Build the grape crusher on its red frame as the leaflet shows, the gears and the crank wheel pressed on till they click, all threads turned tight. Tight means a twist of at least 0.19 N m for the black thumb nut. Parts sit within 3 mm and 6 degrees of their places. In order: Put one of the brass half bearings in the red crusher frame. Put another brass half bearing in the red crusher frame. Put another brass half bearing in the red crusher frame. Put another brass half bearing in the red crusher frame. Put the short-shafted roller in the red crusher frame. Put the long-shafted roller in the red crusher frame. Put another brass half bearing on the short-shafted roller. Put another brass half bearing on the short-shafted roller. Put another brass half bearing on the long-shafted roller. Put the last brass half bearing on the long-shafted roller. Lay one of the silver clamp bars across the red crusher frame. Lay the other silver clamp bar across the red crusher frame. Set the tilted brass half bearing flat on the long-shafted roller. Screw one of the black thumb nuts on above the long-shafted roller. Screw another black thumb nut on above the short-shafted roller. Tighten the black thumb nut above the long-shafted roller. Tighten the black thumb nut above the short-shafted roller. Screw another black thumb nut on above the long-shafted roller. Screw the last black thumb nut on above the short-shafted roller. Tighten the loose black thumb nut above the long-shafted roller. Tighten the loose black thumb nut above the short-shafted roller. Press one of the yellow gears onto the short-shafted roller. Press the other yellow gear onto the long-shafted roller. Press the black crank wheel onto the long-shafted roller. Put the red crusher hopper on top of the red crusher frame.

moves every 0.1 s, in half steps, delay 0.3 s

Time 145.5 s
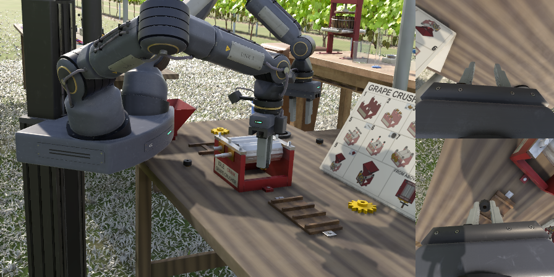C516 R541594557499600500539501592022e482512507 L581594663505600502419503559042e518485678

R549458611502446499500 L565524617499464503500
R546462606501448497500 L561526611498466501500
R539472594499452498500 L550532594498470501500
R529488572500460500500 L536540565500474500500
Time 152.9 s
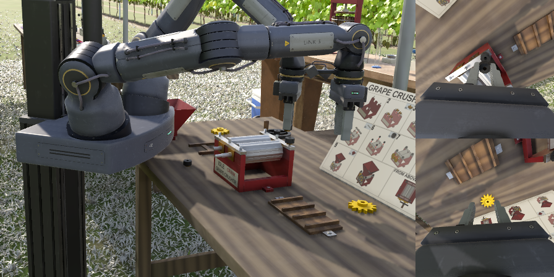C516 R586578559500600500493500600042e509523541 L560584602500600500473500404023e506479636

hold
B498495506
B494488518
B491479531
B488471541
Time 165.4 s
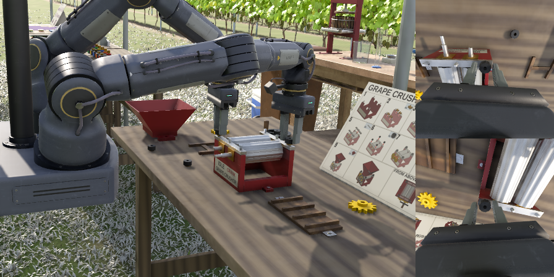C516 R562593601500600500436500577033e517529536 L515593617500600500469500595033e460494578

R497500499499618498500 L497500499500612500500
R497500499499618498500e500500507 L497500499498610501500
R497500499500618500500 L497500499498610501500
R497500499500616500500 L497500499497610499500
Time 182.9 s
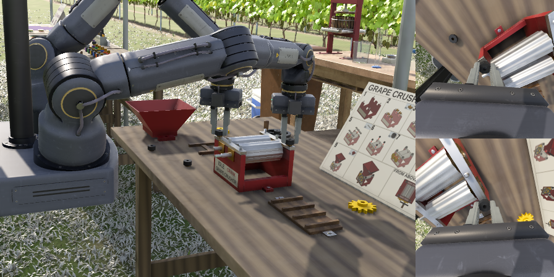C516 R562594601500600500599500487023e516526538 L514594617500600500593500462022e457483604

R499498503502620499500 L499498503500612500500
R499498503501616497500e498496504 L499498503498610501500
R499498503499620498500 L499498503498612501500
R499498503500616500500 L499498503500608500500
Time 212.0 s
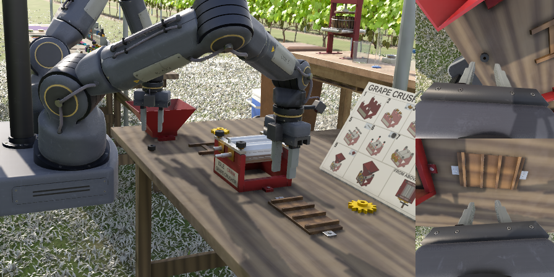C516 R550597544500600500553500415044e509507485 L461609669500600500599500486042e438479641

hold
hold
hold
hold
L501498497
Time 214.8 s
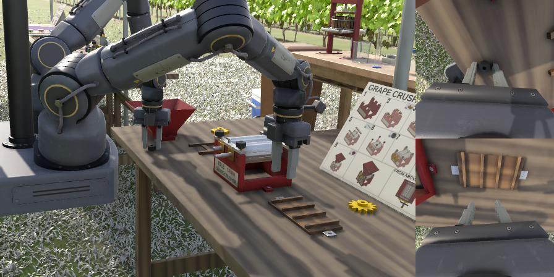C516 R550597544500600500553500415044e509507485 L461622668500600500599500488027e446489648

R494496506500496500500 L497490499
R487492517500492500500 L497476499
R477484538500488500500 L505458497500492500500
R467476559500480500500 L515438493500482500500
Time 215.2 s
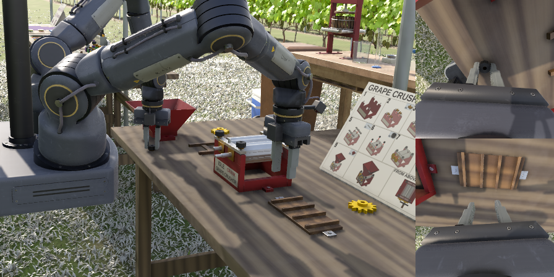C516 R550597544500600500553500415044e509507485 L461622669500600500599500488023e446489648

R456468583500472500500e512498545 L540432481500472500500
R444462602500466500500e516500559 L577440465500462500500
R438462611500464500500e515498571 L604448458501456502500
R436462615500460500500e511498581 L615454453500454500500
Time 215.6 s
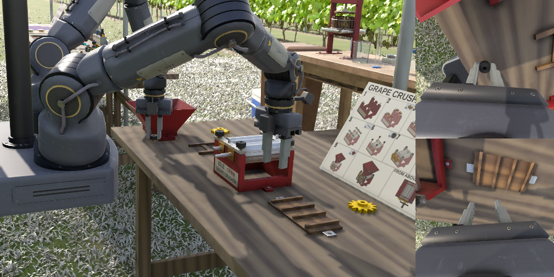C516 R544593555500600500563500423044e509506489 L464611668500600500600500497023e443483643

R441480601500462500500e511508576 L617456449500454500500
R459512569500468500500e513522558 L615456450502456499500
R477534538500478500500 L620454450501454497500
R491538513 L615456450499454498500
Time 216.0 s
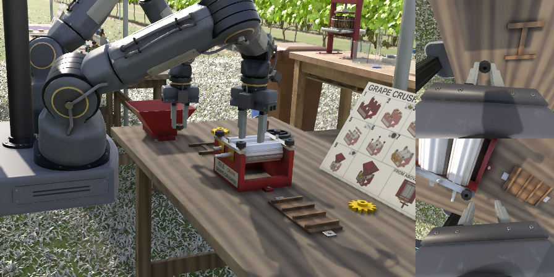C516 R532586579500600500583500444044e512505504 L486601658499600500596501529023e450481625

R497526502503498501500 L614458451500456500500
R499512498 L614458451502456499500
R499502498 L615458453501456497500
L613458454499456498500
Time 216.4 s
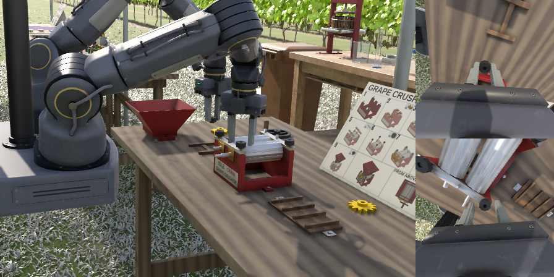C516 R528592586500600500589500455044e515510513 L513591647499600500580501560023e459486611

L602466459499458498500
L591478464501460497500
L560498476501470497500
L527516487499480498500
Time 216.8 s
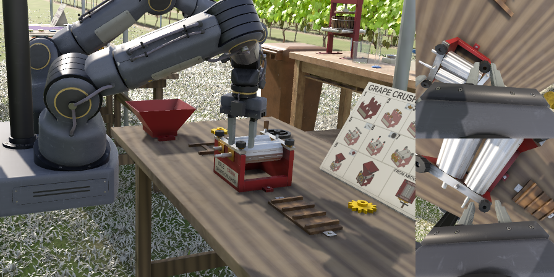C516 R528593586500600501589501455044e515510512 L538582636499600500556500583023e469498604

L505520497499488498500
L497510502
hold
hold
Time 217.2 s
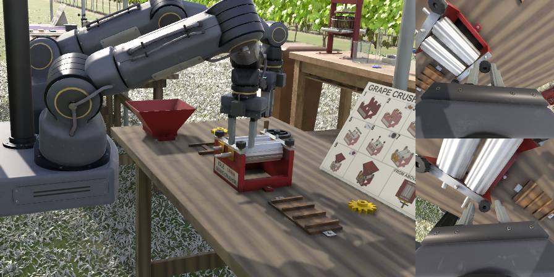C516 R528593586500600501589501455044e515510512 L549583632499600500538500592023e476510605

hold
hold
hold
L497498502
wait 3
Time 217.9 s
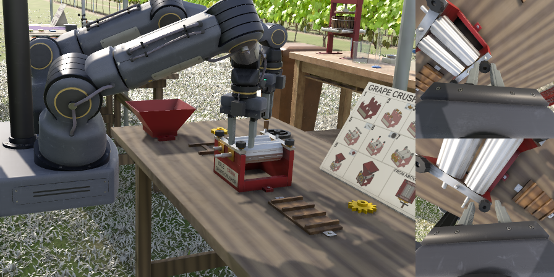C516 R528593586500600501589501455044e515510512 L549584632500600500537500593023e476511605

L497510499
L498522501
L498528501
L498524501
L497518499
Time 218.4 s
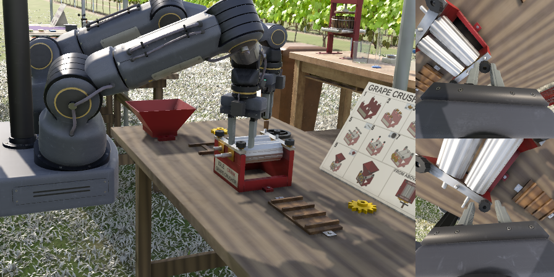C516 R528593586500600501589501455044e515510512 L549585632500600500537500593023e476511605

L497512499
L497508499
L497508499
L497510499
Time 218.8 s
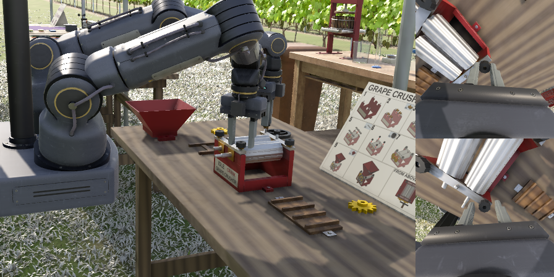C516 R528593586500600501589501455044e515510512 L549590632500600500537500593023e477513605

L496514500
L496508500
hold
hold
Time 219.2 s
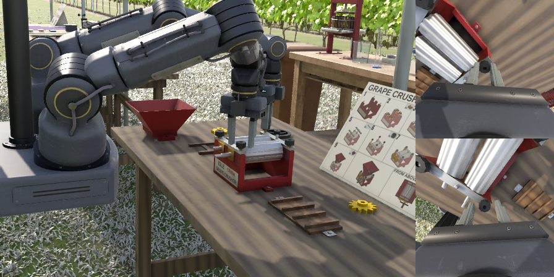C516 R528593586500600501589501455044e515510512 L549592632500600500537500593023e477514605

R498500501499500498460 L498504501500548500500
R498498501499502498460 L498504501500594500500
R498498501498510501460 L496504500499612498500
R497498499498524501500 L496504500500614500500
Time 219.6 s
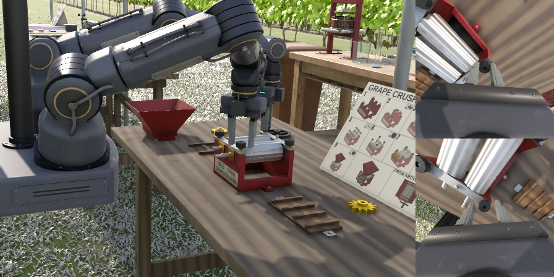C516 R528593586500600501589501455044e515510512 L549593632500600500541500591023e477514605

R497498499499560498500e495490508 L496504500500614500500e500500512
R498496501499598498500 L496504500500616500500
R498498501500614500500e490480511 L497504502498616501500
R498498501502616499460 L497504502498616501500
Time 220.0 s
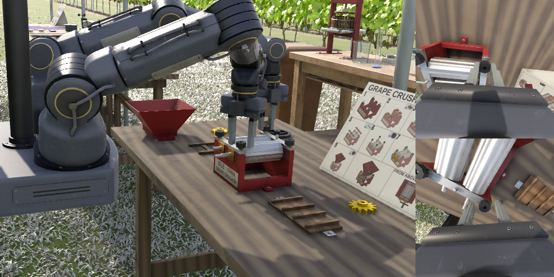C516 R528593586500600499582500443044e515510513 L548593632500600500595500531023e477513608

R499500498499618498500e489478512 L497504502500616500500
R497500499499618498500 L497504502500614500500
R497500499502616499500 L497504502500612500500
R498500501500614500500e487482513 L497504502500614500500
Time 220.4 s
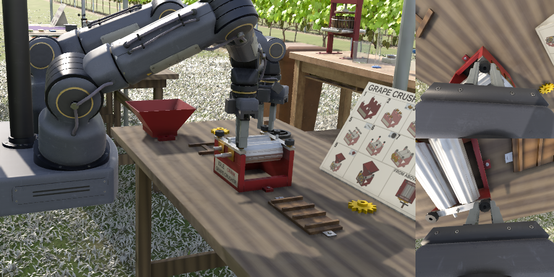C516 R528593586500600499511499401023e512505516 L548593632500600500586500448023e476512611

R498500501500616500500 L497504502500616500500
R498500501499618498500 L497504502500616500500
R498500501499616498500e484480520 L497504502500612500500
R498500501501610497500 L498504504500616500500
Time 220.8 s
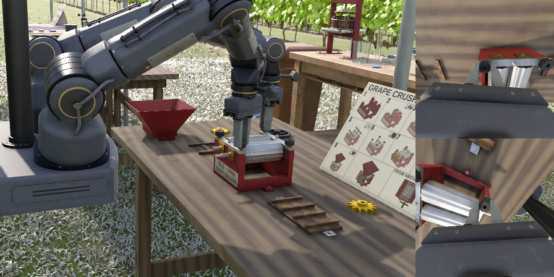C516 R528593586500600499430499428023e509500519 L548593632499600500517500401023e475511614

R498500501501566497500 L498504504500614500500e501508513
R498498501499524498500 L498504504500616500500
L498504504500614500500
L498504504500612500500
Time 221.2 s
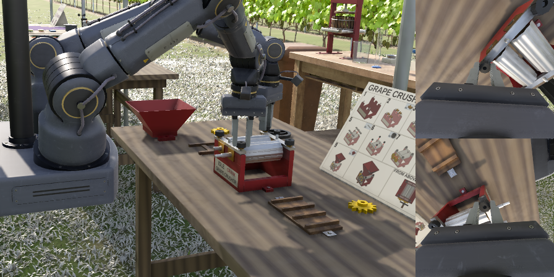C516 R528593586500600499400500501023e505495523 L548593632500600500437500422023e475510618

L499504503500612500500
R498498501502500499500 L498504501500612500500
L498504501500614500500
L498504501500614500500
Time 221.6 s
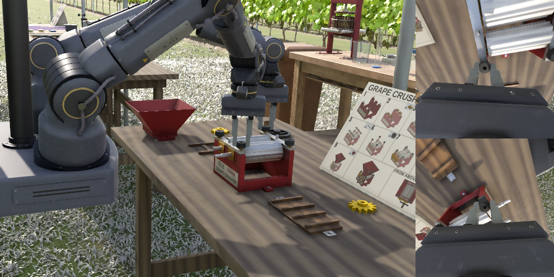C516 R528593586500600499400500505023e505494523 L548593632500600500400500497023e474511622

L498504501500616500500
L498504501500608500500
L498504501500566500500
L497504502500524500500
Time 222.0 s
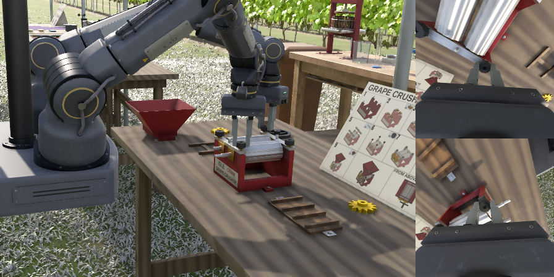C516 R528593586500600499400500505023e505494523 L549593632500600500431500573023e473512625

hold
hold
R498498501500490500510 L497504502500492500510
R498498501500474500500 L497504502500476500500
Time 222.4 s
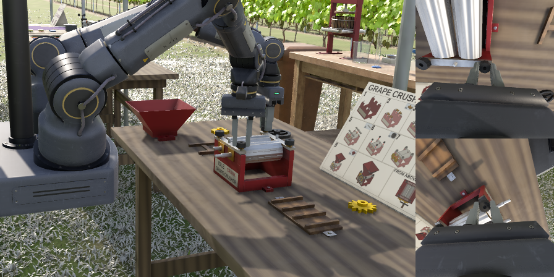C516 R528593586500600499400500505023e505494523 L549593632500600500465500594023e473512628

R498498501500440500500e514516489 L497502502501438502500e506502484
R498498501500408500500 L496500500501404502500
R498500497500394500500 L496500500500390500500
R496500498500390500500e520528483 L496498500500388500500
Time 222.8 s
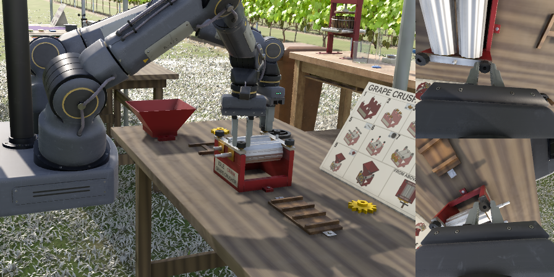C516 R528593587500600499401500490031e505495523 L549593632500600500452500588023e473512627

R497500499498388501500 L497496499500386500500
R499500498498390501500 L499498498500386500500
R497498499501390502500e516526485 L497498499502388499500
R497498499501388502500 L496498500502386499500
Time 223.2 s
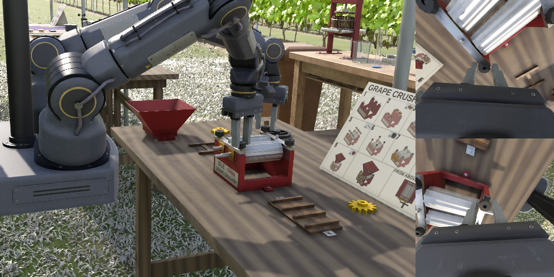C516 R528593587500600499439500421033e509499519 L548593633500600500403500525033e474511624

R499500498500390500500e515528490 L497498499500388500500
R497500499500388500500 L497498499500388500500
R497500499500388500500e513528491 L497498499500386500500
R497498499500390500500 L497498499500388500500
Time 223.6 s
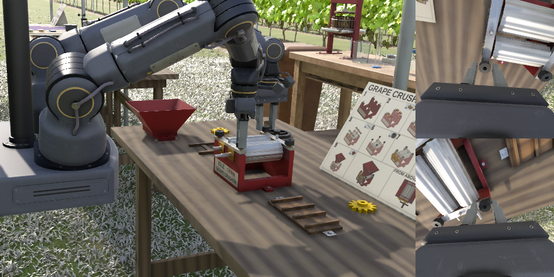C516 R528593586500600500517500401033e512504516 L548593632500600500418500443033e474510620

R498500501498390501500e513528494 L497500499500388500500
R498498501498388501500 L497498499500384500500
R497500499500390500500 L497498499500388500500
R497498499500386500500e509526492 L497498499500386500500e507512481
